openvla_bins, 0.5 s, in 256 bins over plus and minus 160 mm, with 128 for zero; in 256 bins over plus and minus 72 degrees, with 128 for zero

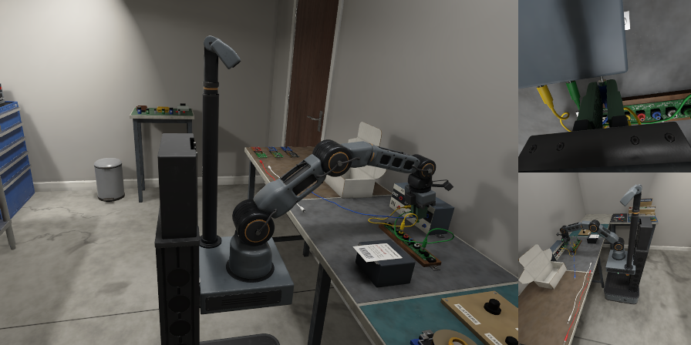R 577 149 1193, 17 90 40, 25 35 -90, 10. Base. Camera 598, 6 -94 -35

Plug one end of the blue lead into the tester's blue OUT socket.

135 128 130 128 128 128 0 128 128 128
